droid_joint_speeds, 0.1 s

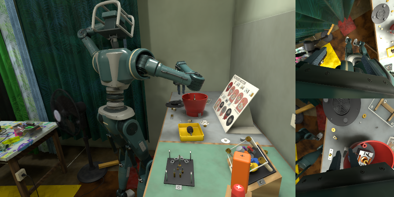R joints 52 53 -54 117 -110 96 -6, 418 -220 162, 8 8 -99, 87 -49 3, 25. L joints 6 131 41 114 -31 104 -133, 247 252 523, 0 0 -100, 0 -100 0, 110. Torso joints 470. Base. Camera -627 -983 541, 64 70 -30, 72 -69 -8

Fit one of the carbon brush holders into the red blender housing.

[-0.08, -0.45, -0.49, -0.17, -0.41, -0.09, -0.64, 0.78, 0.00, 0.00, 0.00, 0.00, 0.00, 0.00, 0.00, 0.00, 0.000, 0.000, 0.000, 0.00]
